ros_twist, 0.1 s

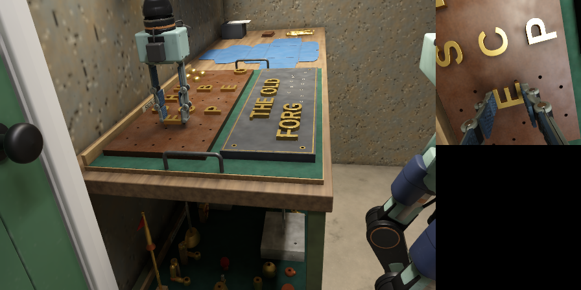R 638 79 911, 0 0 -100, -100 0 0, 41. Base. Camera 327 777 1202, 26 -85 -46, -96 -24 -9

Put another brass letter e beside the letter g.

twist: {linear: {x: -0.133, y: -0.068, z: 0.060}, angular: {x: 0.00, y: 0.00, z: 0.00}}
gripper: {position: 0.029}
cmd_vel: {linear: {x: 0.000, y: 0.000}, angular: {z: 0.00}}
